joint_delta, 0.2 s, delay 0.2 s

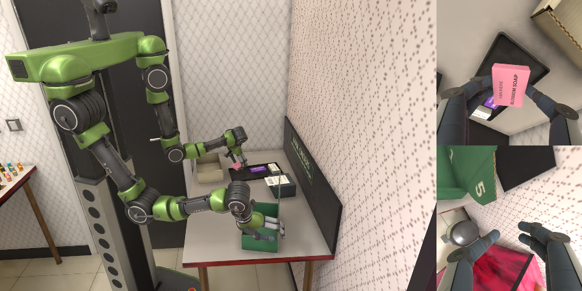R joints -6 19 91 15 -103 -2, 679 -93 1064, 69 33 -64, 68 -2 73, 30, tips 0 -24 145, 12 23 146, -12 23 146. L joints 38 -1 101 -41 -102 -71, 343 527 943, 13 17 -98, -87 50 -3, 48, tips 0 33 145, 12 -32 146, -12 -32 147. Torso joints 776. Base. Camera 809 -844 1797, -35 82 -45, 93 36 -6

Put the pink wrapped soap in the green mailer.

R500500500500500500501t500500500i500500500m500500500 L334436610492526467485t500486497i500512498m500513497 B500500500
